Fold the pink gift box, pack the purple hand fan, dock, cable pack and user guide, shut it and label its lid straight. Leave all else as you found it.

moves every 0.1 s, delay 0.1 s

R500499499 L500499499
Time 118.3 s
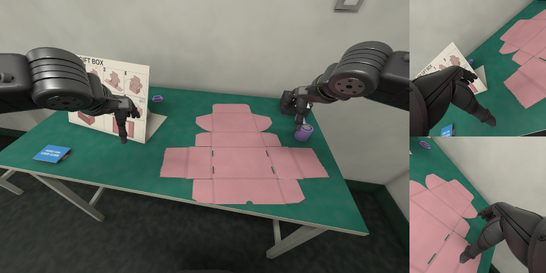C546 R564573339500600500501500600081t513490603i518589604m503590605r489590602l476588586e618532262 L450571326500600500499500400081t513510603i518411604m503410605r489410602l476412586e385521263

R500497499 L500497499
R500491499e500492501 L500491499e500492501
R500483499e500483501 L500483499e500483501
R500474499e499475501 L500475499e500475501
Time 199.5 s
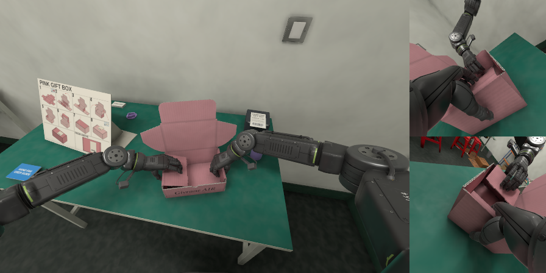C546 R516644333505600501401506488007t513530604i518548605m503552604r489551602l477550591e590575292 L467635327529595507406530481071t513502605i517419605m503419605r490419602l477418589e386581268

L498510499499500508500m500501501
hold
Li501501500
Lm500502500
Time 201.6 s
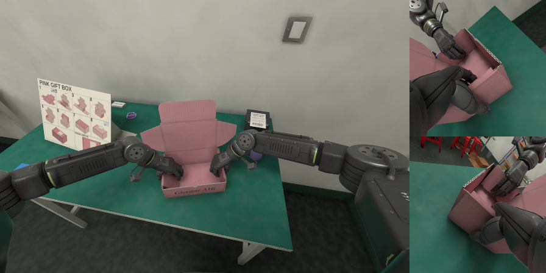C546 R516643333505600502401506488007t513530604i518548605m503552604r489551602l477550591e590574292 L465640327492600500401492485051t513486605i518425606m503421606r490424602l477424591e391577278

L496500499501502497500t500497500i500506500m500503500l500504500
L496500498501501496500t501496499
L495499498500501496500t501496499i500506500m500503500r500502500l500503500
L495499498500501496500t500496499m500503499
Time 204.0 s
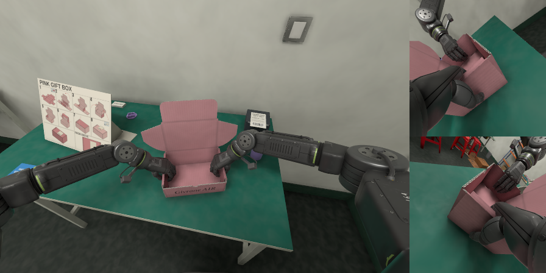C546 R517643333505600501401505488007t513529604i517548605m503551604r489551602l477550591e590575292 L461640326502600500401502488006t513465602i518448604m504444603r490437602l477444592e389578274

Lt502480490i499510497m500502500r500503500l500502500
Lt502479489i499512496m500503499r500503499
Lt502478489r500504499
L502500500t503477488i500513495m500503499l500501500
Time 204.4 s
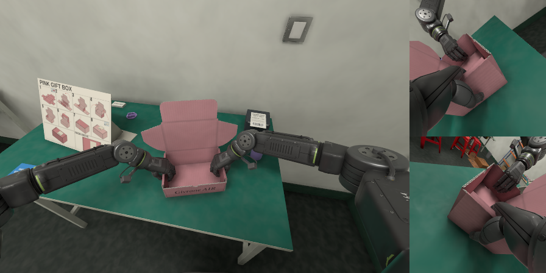C546 R517643333505600501401505488007t513529604i517548605m503551604r489551602l477550591e590575292 L461640326502600500401502488004t513464602i517448604m504446603r490442601l476446592e389578274

L502504500500500503500t502480490i500512496m500502500r500502500
L503509500499500507500t501486493i500509497m500500501
L503512500t501490496i499507499m500499501
Rt500509497 L502515499500501501500t500492497i499505499
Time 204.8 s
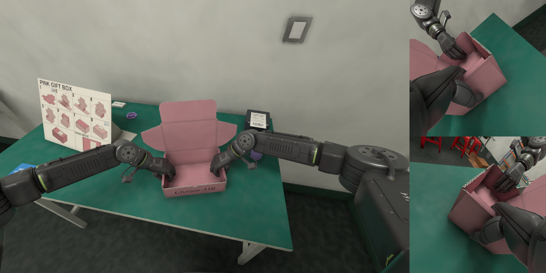C546 R516643334505600501401505488007t513530604i517548605m503551604r489551602l477550591e590575293 L461642327497600500401497488005t513464602i518448604m503446604r490444601l476446592e390578276

R500502499 L501515499500501498500t500493498i500504499m500499500
L500513499500500497500t500494498i500502499m500498500
R500502499 Lt501493498i500503499r500499501
Rt501509497 Lt501493498i500502500
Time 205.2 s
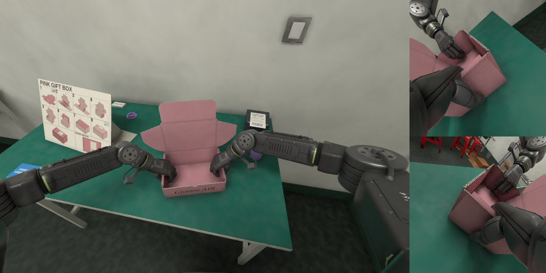C546 R516644334505600501401505488007t512530604i517548605m503551604r489551602l477550591e589575293 L462644328499600502401499488009t513468603i518450604m503444604r490443601l476446592e390579276

L500508498498500501500t501493498i500501500
L500503498498500504500r500501500
Rt502508498 L500502498497500504500t501494498
Lt501493498i500502499l501501500
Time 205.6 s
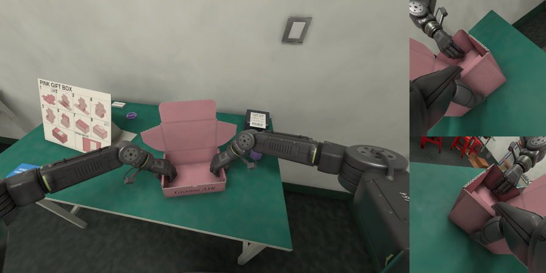C546 R516643334505600501401505488007t513530604i517548605m503551604r489551602l477550591e590575293 L462643327496600501401496488009t513467603i518449605m503444604r490443602l476446592e390579276

Lt500494498
Rt501509497
hold
Rt501508497i500497499 L500502499t501495499
R501501501499500502500t500503499i500499500 L501501501500500498500t500498499i500501500
R502500504499500505500t500499500i500501500 L501500505500500496500t500501500i500499500
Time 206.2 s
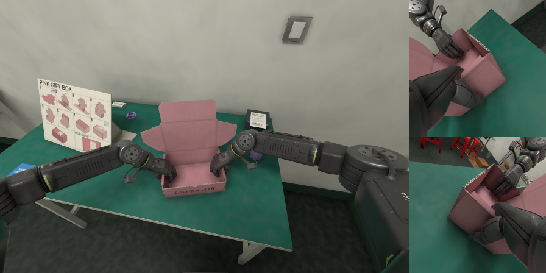C546 R516643334505600501401505488007t513530604i517548605m503551604r489551602l477550591e590575292 L462643327495600500401495488009t513468604i518449604m503444604r490444602l476447592e390579276

R503499505499500505500t500499500m500501500r500501500l500501500 L501499505500500495500m500499500r500499500l500498500
R502497503t500498500i500502500m500503500r500503500l500503500 L501498504t500501500i500498500m500497500r500497500l500497500
R502490501t500498500i500502500m500504500r500504500l500504500 L500490501t500501500i500498500m500496500r500496500l500497500
R501479499t500495500i500504499m500505500r500505500l500506500 L500479499t500504500i500496500m500495500r500495500l500495500
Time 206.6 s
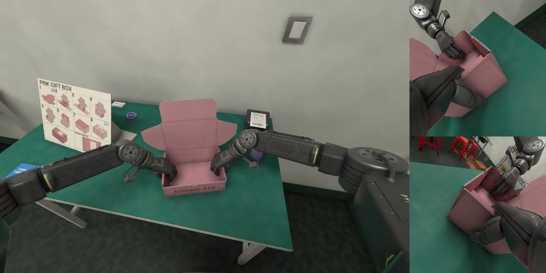C546 R517643335500600500401501488012t513528604i518551605m503552604r489552601l477551591e590576291 L462643328500600500401500489014t513471604i518445605m503442604r490442602l476445592e390579275

R501467499t500490500i500509499m500509500r500509500l500509500 L500466498t500512500i500493500m500494501r500495500l500492500
R501458498i500510499m500507501r500507501l500509500 L500458498t500511500i500493500m500497501r500498500
R501455499i500509500m500504501l500507500e507478502 L499455499i500495500m500500501r500501500e494480502
R503457499e507478501 L497458499m500502500r500501500
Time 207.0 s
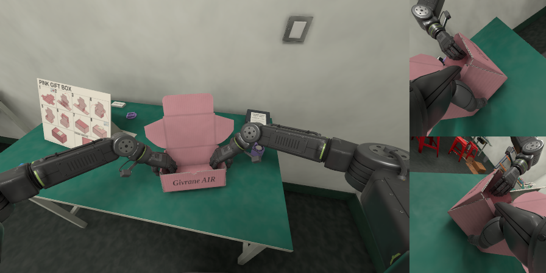C546 R517631334500600501401500488030t513519604i518562605m503561605r489561602l477561592e594569291 L462631328500600500401500488031t513480604i518436605m503436605r490437602l476438592e388574275

R508469501e507484499 L493469498i499500500m500502500
R514483501i500499500e508492496 L487483497i499501500m500502500
R514497501i500498500 L487497497i499502500l501500500
R511507500i500496500 L490507498i500504500
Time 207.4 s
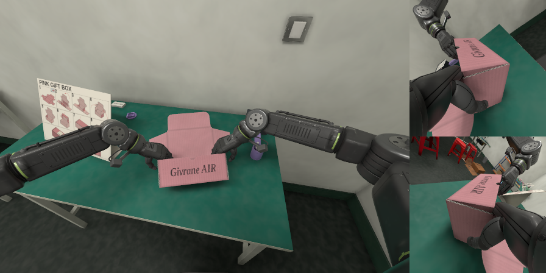C546 R520621335500600500401500488035t513518604i518567605m503564606r489562603l477563592e596565290 L459621328500600500401500488035t513482604i517432606m503436606r490438602l476437592e385569273

R507512500i500494500m500495499 L494513499i500507499m500506499
R505516500i500491500m501493498 L496516499i500509499r500503500
R504518501i499490500m501491498r501496499 L496518499i500511499m500509498
R505519501i499489499m501490498r501495499 L496519500i500512499m500510498r500505500
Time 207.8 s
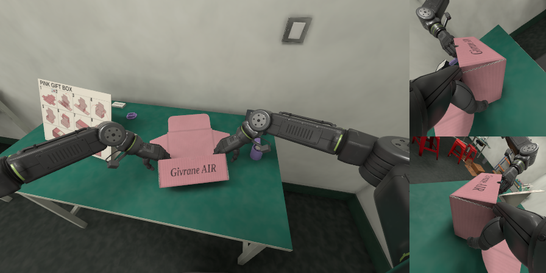C546 R520623336499600500401499488037t513517604i518568606m503566606r489564603l477563592e596567291 L458623328501600501401502489037t513482604i517431605m503433606r490436602l477437592e385571274

R505519501i499488499r501495499 L495519500i500513499m500511498
Ri500488499m500490498 L495518500i500513499m501511498r500505499
R506510502i500487499m500490498r500495499 L494509500i500514498m501511498
R506499502499501498500i500487498m500489498 L494498500m501512498
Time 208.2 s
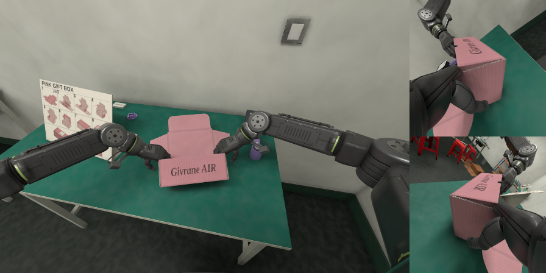C546 R520624337498600501401498488035t513517604i517565606m503564605r490563602l477563592e596568293 L459624330503600502401503489035t513482604i517433605m503435605r489437602l477437592e385572275

R507488494499508498500i500486498r500495499 L495488492498492503500i501515498r500505499
R507479482500518498500m500488498e523480486 L496478480499482502500i501516498m501513497
R508470470500525498500i500484497r501493499e531474479 L497470469500475501500i500517498m501514497
R507468465500528499500m500486496e531472477 L497469464501472501500i499518497m501516496r500507499
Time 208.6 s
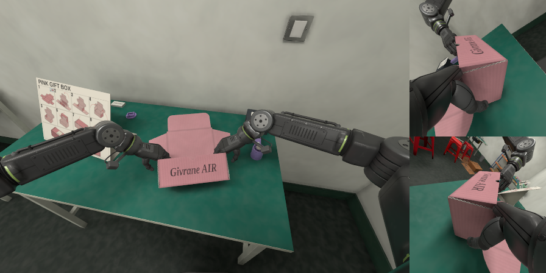C546 R521619331500600500400500500036t513517604i518565606m503566607r489566603l477563592e602562285 L459618323501600500403501477036t513482604i519434606m504434606r489435603l477437592e381567266

R507477474500521500500i499483496m500484495r501489498 L496478473500479501500m500517495r500510499
Ri499483496m500483495r500486497 Li499518496r500512498
Ri498483496m500481495r500483497 L494499498499495501500m499519494r500515497
R507502503500503499500i498483496m500480494r499482496 Lm499520493r500516497
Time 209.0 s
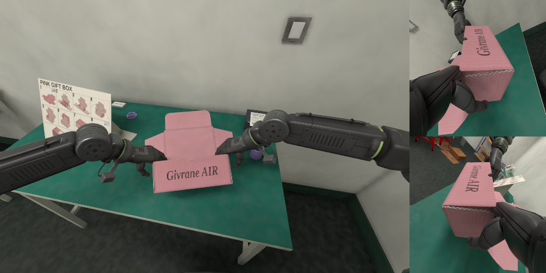C546 R520611324499600500402499520035t513517604i519563606m504567607r491570603l477563592e607557283 L459611317501600501410501457035t513482604i519436606m504433607r490431603l477437592e378564264

R507501501500503499500r499481496 Li498517496m499521493r500517496
Ri499483495m500479493r499479496 Lm500521492r500518496
Ri499483495r500478495 Li498517495m500522492r500519496
Rm500479492r500477495 Lr500520495
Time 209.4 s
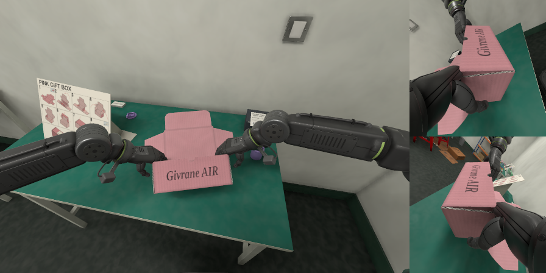C546 R520611323499600500402499521033t513517604i518562606m504565606r490568603l477563592e607557283 L460611316501600500410501457034t513482604i518437606m504435606r489432603l477437592e378564263

Rm500479492r500477494 Lm500522491r500521495
R509502503501503499500m500478491r501476493 L492502500501497501500m500523491r501521494
R509502503509503500500r501475493 L492502501508497503500r501522494
R509503504518503501500m499478491r501474492 L492502502517497504500m500523491r501522494
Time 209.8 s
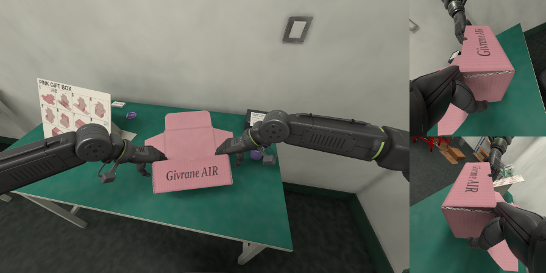C546 R520611323498600500402498521032t513517604i518561605m504564606r490567603l477563592e607557282 L460611316502600501410502457032t513482604i518438605m504436606r489434603l477437592e378564263

R508507505523503501500m499477491r500474492 L492506502523497504500r501523493
R508511505524503502500r500473492 L492510502524497504500m500523490r501523493
R508516505524504502500r501473491 L491516503524497504500r501524493
R508519506525504503500m501478491r502473491 L490520505524497504500m500523490
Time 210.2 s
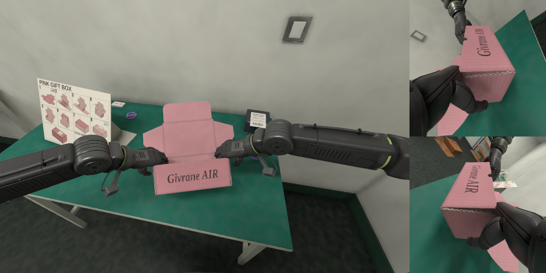C546 R519613325495596526402490519030t513517604i517559605m502562605r489565603l477563592e610561279 L460613318498596527410510459031t513482604i518439605m504437605r490435602l477437592e376565259

R509523507526504503500i499488496r502473490 L490523505525497504500r501524492
R509524508526503503500 L490524505526497504500i499513497m500523490r501524492
R510526508525504503500i499489497 L490525505525497504500m499523490r501525492
R510527508524504503500i500490497r502474490 L490526505524497503500i498512497
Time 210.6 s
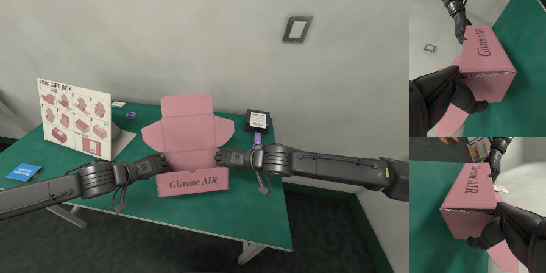C546 R518620328491584554403481514029t513517604i517557604m502560605r489563602l477563592e612573273 L460620321495583555409519463030t513482604i518440605m504438605r490436602l477437592e376572255

R510527508523504503500i500491498m502480491r502474490 L490527505522497503500r501525491
R511527508522504503500i500492498 L489527505521497503500i499510498
R511524508519504503500i500493498r503473490 L489525504518497503500i500509498m502522490
R511522506515504502500m502481491r503473489 L489522503515497502500r501524491
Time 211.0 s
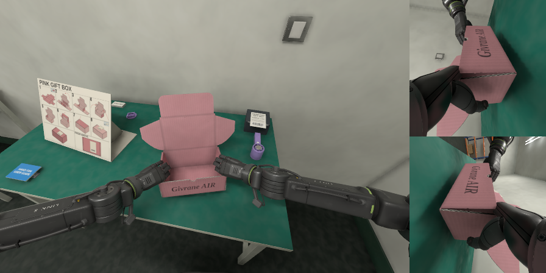C546 R518628331488566574404474508028t513517604i517557605m503560605r488563602l477563592e610589264 L460628324493566575408525469029t513482604i517441605m501439605r490437602l477437592e379582251

R512518505510504501500i500494499 L490517502510497501500i500508498e504513491
R511514504506504501500i500495499 L491513501506496500500i500507498m503522490
R508509503i500495499 L494508501503496500500i500506498r502525491
R504505503i500496499m499482491 L497505502
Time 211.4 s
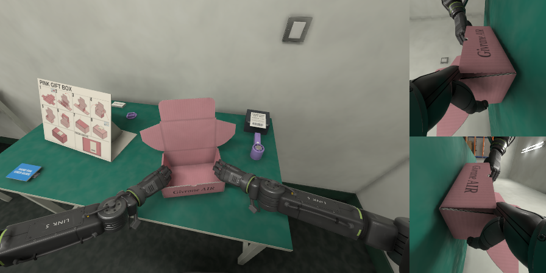C546 R518634332488557581404472505029t513517604i518558605m505560605r489563602l477563592e608596259 L460633325492557582408527472029t513482604i517442605m502440605r489438602l477437592e380587249

R500503503 L502502502i500504499
R497502503i500499500m499484493 L504502502i500502500m500518491
R498501502i500502500m499487494r502477491 L503501502i500499500m500515492r501519492
Ri500506501m500491496 Li500495501m500512494r501515494
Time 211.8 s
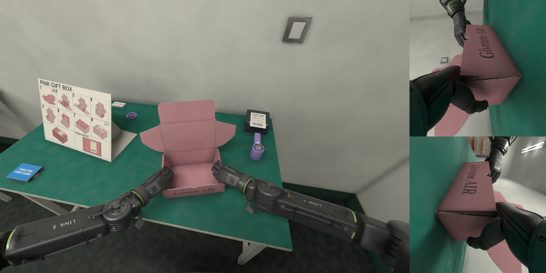C546 R515634332489556582404472506023t513517604i518555604m504552602r489555600l477563592e606598260 L462634326491556582408527471023t513482604i517445604m503448602r490447600l477437592e382589251

R504501501500502501500m500495498r503483493 Li501494501m501508496
Ri500504501m500497499r503485494 Lm501506497r501511496
Rm500499500r502487495 Lm501504499r500510496
Rt500499500i500502500m500502501r500488496l500501500 Lt500502501i500498501m500501500r500506498l500498500
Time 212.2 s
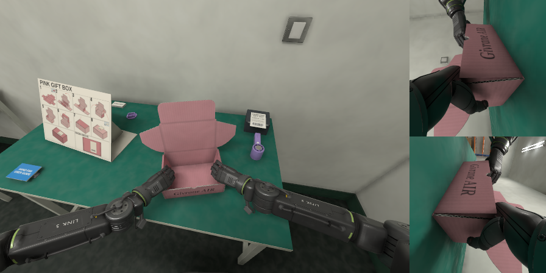C546 R515634332489556582404472507025t513518604i518560605m503551602r491553599l476563592e606599260 L463634326491556582408527471025t513482604i518440605m504450601r490448599l477437592e382589251

Rt500494500i500507500m500506501r500492497l500507500 Lt500507500i500493500m500494501r499499500l500494500
Rt500490500i500510500m500514502r500500499l501508500 Lt500510500i500490500m500491501r500496501l500493500
R504502501m500516502r500502500 Lm500490502r500495501
Rm500514502r500504501l501503500 Lm500487502r500495501l500497500
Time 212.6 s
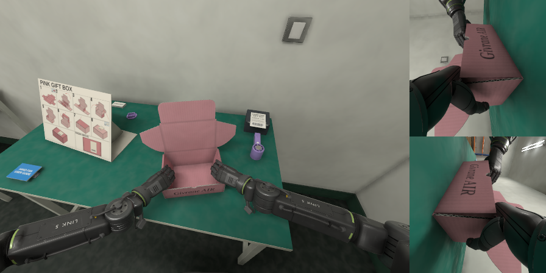C546 R516634332490556582404471508040t513511604i518568605m503560604r491556600l477570592e606599260 L462634326490556582409528470040t513489604i518432605m504442603r489443601l477431592e382589251

Rr500504501l500502500 L500501500500500500500m500487501r500495501l500497500
Rr500506501l500502500 Lm500488500r500494501l500497500
Rr500506501 L500501499m500494500r500492501
Rr500506501 Lm500500501r500491501
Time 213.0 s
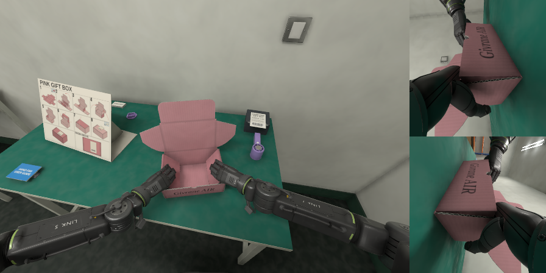C546 R516634332490556582405471508051t513508604i518571605m503571605r490564601l477573592e606599259 L462634326490556582409528470052t513492604i518429605m504427605r489436602l477427592e382589251

Rr499506501 Lr500493500
Rr499505500
hold
Rr500502500 Li500501501m500501500
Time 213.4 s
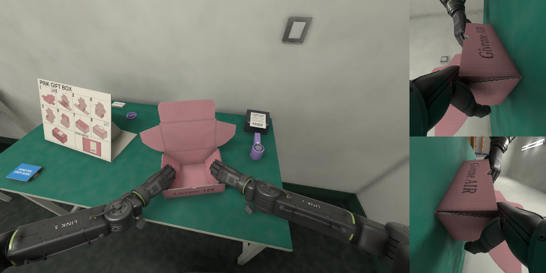C546 R516635332490556582405471508051t513507604i518572605m503571605r489570602l477573592e606599259 L462634326490556582409528470052t513493604i518428605m504428606r489428602l477427592e382589250

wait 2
Li500502500
hold
R501500500i500499500
Li500502500
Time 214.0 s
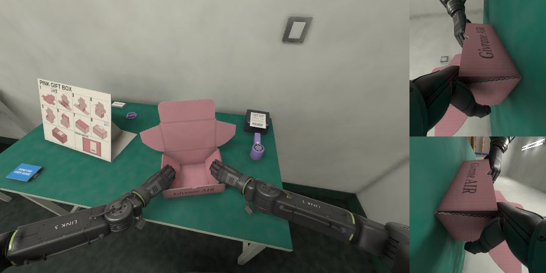C546 R516635332490556582405471508051t513507604i518572605m503571605r490572602l477573592e606599259 L462634326490556582409528470051t513493604i518428606m504429606r489428602l477427592e382589250

hold
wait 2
Ri500498500e497509492 Li500503499
R500500499e493517485
Re491521480
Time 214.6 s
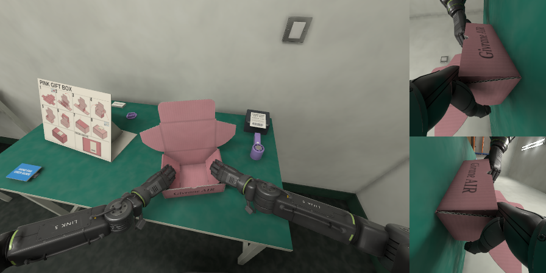C546 R516635332490557582405471508051t513507604i518572605m503571605r490572602l477573592e605601256 L462634326490556582409528470051t513493604i518429605m504429606r489428602l477427592e382589250

Re489521480
R500499499500500500500e489518483 L500499499499500500500
R498500500493498498500e497501504 L501500500492502500500
R497501500484496495500 L503501501483504501500
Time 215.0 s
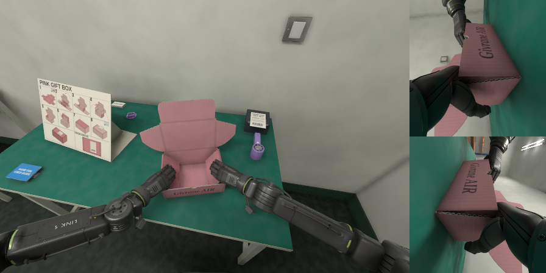C546 R516635332490558581404472508051t513507604i517571605m503571605r490572602l477573592e602606252 L462634326491558581409527470051t513493604i518429605m504429606r489428602l477427592e382588251

R495502501477494493500 L504502502477506501500i500502501
R496503502475493492500 L504502503474507501500
R496503502474493491500 L504502503473507501500
R497502501474493491500e494465543 L504502502473507501500i500501500
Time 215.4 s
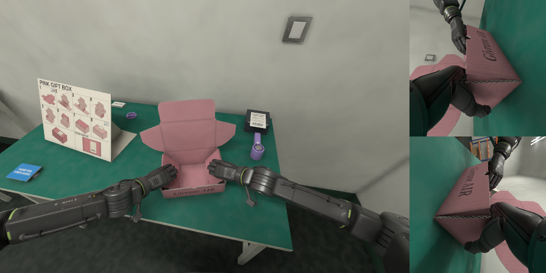C546 R514636332490579560402482507051t513507604i517571605m503571605r490572602l477573592e604594267 L463636326495579561406516471051t513493604i517430606m504429606r489428602l477427592e381580260

R496502501473493491500 L504502502473507501500
R495502501473493492500 L504502502472507501500
R495502501474493492500 L505502503472507501500
R494502501474493492500 L504503504472506502500i501500500
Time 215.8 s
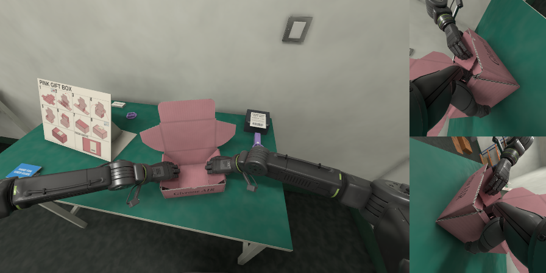C546 R513638332496595532400494503051t513507604i518571605m503571605r490572602l477573592e599585280 L465638326498595532403506475051t513493604i517430605m504429606r489428602l477427592e384569272

R494502501474493492500 L504503504473506502500i500499500
R494502501475494493500 L505503503474506501500e522489529
R495501500482496495500 L505501501481505500500
hold
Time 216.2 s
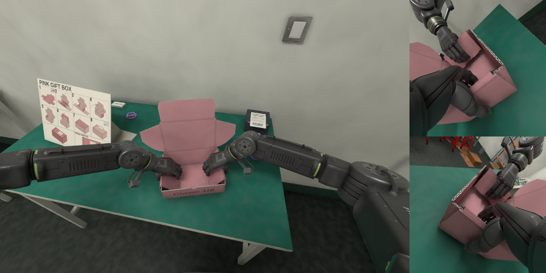C546 R511640332502600503400502495051t513507604i518570605m503571605r490572602l477573592e590583288 L466639326497600502402497482051t513493604i517429605m504429606r489428602l477427592e391563282

R499500499t499500500i500501500
hold
R500500499500500500500t499501500
Lt500499501
Ri500498500m500498500r500498500l500497500 Li500502500r500502500l500502500
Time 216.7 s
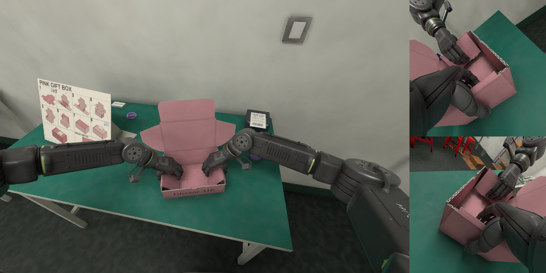C546 R511640332503600500400503495051t513507604i518571605m503571605r490572602l477573592e589583289 L466639326497600500402497483052t513493604i517429605m504429606r489428602l477427592e392564283

R501501499500499496500i500495500m500495500r500495500l500495500 L500501499499500503500t500499500i500505500r500505500l500504500
R502503500500499493500m500500501l500495500 L499503499499501507500t500501500l500504500
R503503500500498493500i500495500m500501500r500495500l500495500 L498503499499502507500t500496500i500502500m500502500r500505500l500504500
R504503500i500499500m500499500r500495500l500496500 L497502499t500492500i500502500r500503500
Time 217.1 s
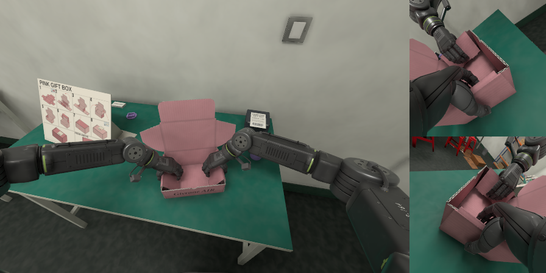C546 R511640332507600500400507494049t513507604i518568605m503569606r490567602l477568592e588582290 L466640327493600499402493484051t513494605i517431605m504429606r489432602l477431592e393563285

R504502500500498500500t500509500i500496500m500496499 L496502499500501500500r501500500
R505502500r500499500 L495502499500501499500t500494500r500501500
R505502500500499502500r500499500 L495502499500502498500t500498500i500503500m500502500
R505503500500499503500t500503500i500496500r500498499 L495502499500502497500
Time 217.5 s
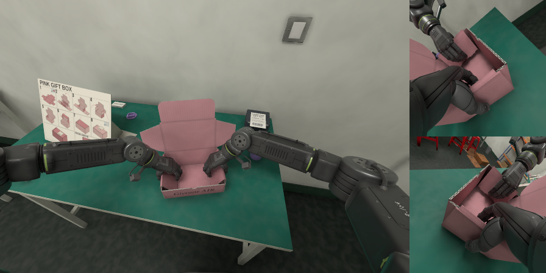C546 R512640332508600501401508492041t513513604i517567605m503567605r489566602l477565592e588583290 L465640327492600499401492485044t513487605i517431606m504429606r489432602l477433592e392563284

R506502500499499503500t500504500i500493499m500495500l500499500 L495502498500502497500t499496499i500508499m500506499l500504500
R506501500499499503500i500492499l500496500 L495501498501501497500
R507501500500499503500r500498500 L495500498501501496500t500496499i500507499r500501500
R508500500500499504500t500503499i500493499r500499500 L494500498501501496500
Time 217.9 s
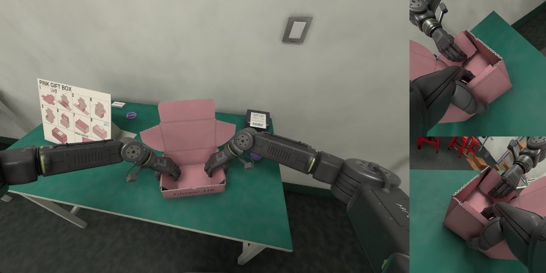C546 R513641332504600500401504490037t513517604i518567605m503567605r489566602l477563592e590584288 L464640326496600500401496488040t512483604i517431605m504430606r489432602l477436592e391565282

R508500500500499504500r500499500 L493499498500501496500
R508500500500499503500m500495499r500499500 L493500498500500497500r500501500l500499500
R507500501500500502500r500499500 L494500498500500498500i500508500m500506499
Rr500499500l500499500 L495500499r501501500
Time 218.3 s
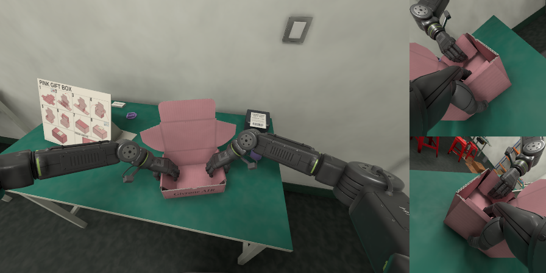C546 R514640332499600500401499488037t513520603i518569605m503569606r489568602l477562592e591585287 L463640326501600500401501489041t513482604i517429605m504428606r489429602l477435592e389566280

Rl500499500 Lr501501500l500500499
Rr500499500l500499500 Ll500500499
R500499499500500500500l500499500 L501499499500500500500r500501500l500501500
Lr500501500l500503501
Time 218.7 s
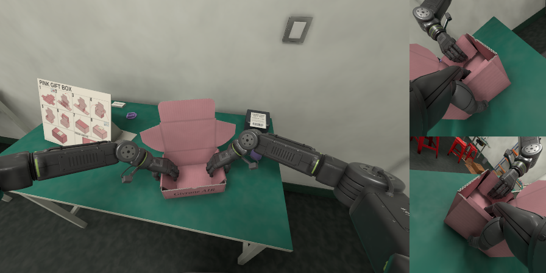C546 R514640332498600500401498488037t513520603i518569605m503570606r489569602l477563592e591585287 L463640326502600500401502489042t513482604i518427605m504427606r490428603l477434591e389566280

hold
Rr500499500 Ll500501500
Rr500499500 Lr500501500
R503500500 L498500499
Ll500501500
R506500500r500499500 L496500499
R509500501500501500500 L492501498500499500500
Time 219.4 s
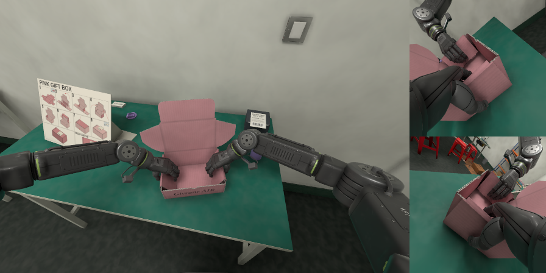C546 R514640332498600500401498488036t513520603i518568605m503568606r489568602l477562592e591585287 L463640326502600500401502490040t513482604i518429606m503429605r490430603l477436592e390566280

R510500501 L492501498
L493501498l500501500
Rr500499499l500499500 Lr500501500l500501500
Rl500499500 L495501498500499501500r500501500
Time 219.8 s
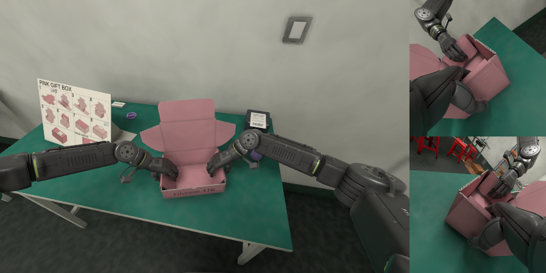C546 R515640332497600500401497488038t513520603i518570605m503571606r489570603l477564592e591585287 L462640326503600500401503489043t513482604i518427606m503427606r490428603l477434591e389566279

Rr500499500 Lr500501500
Rl500499500 Lr500501500l500502500
Lr500501500
Rr500499500
Lr500501500
Rl500499500
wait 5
Lr500501500
hold
hold
R496500499501501494500 L505500500499500506500
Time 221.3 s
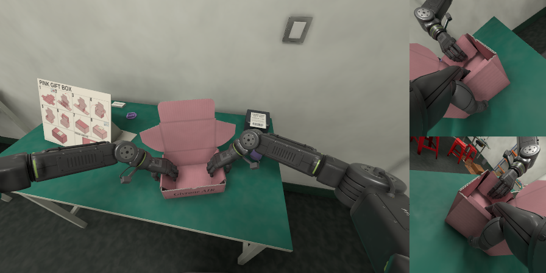C546 R515640332497600500401497488039t513520603i518571605m503571606r489571602l477565592e591585287 L462640326502600500401502489043t513482604i518426606m503426606r490427603l477433591e389566279

R489500498502501489500 L512500501499499511500
R489499498502501486500 L512499501499499513500
R494499499502501487500r500499500l500499500 L506500501499499512500l500502500
Rt500506499 L501500500499500508500t500496500i500505500m500504500
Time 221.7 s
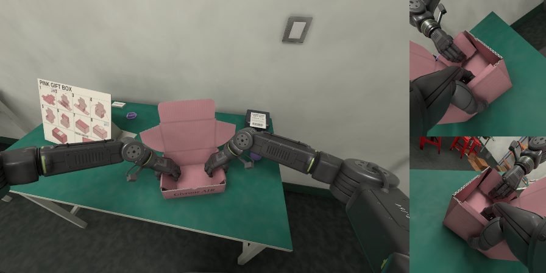C546 R513640332509600501401509489035t513517604i518564605m503565605r489570602l477564592e587582291 L464640326491600499401491488037t513483604i518434605m504433605r490428603l477435591e393563284

R500500499t500506500i500496500
R502501500500500500500r500499500 L498501499500500501500m500503501l500501500
R503501500500500501500l500499500 L498501499500500498500m500503500
R503501500500500503500 L497501499501500497500
